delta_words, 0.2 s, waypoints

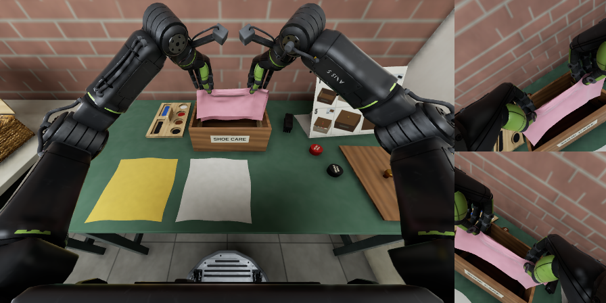R 84 247 489, -18 98 9, -9 -11 99, 0, tips 16 43 122, 22 57 125, 5 57 125, -12 53 122, -28 55 109. L -61 246 491, 18 98 10, -8 11 -99, 0, tips 15 -42 123, 20 -56 125, 4 -56 124, -13 -53 122, -27 -55 110. Base. Head 0 49. Camera 526, 0 75 66, 100 0 0

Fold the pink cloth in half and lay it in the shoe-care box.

R down 31 away 3 tipaway 0t501510496i499492497m500498499r500500500l500501500 L down 30 away 3 tipaway 0 open 1t501489496i500508497m500502499r500500500l500500500 B500500500
